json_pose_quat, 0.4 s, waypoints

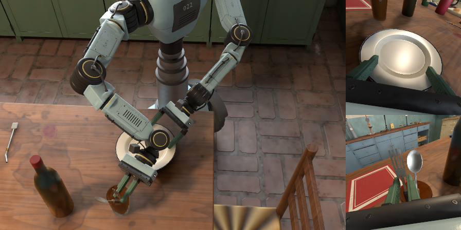R 507 -633 880, 28 -93 -23, -95 -30 6, 16. L 356 -359 791, -3 -89 -45, -100 3 0, 110. Camera 1025 -838 1909, -49 40 -77, 65 76 -2
{"right": {"position": [0.507, -0.633, 0.880], "rotation": [0.386, 0.644, -0.450, 0.484], "gripper": 0.016}, "left": {"position": [0.356, -0.359, 0.791], "rotation": [0.378, 0.592, -0.612, 0.365], "gripper": 0.110}}

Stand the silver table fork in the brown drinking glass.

{"right": {"gripper": 0.041}, "left": {"position": [0.356, -0.359, 0.789], "rotation": [0.375, 0.592, -0.614, 0.362]}}
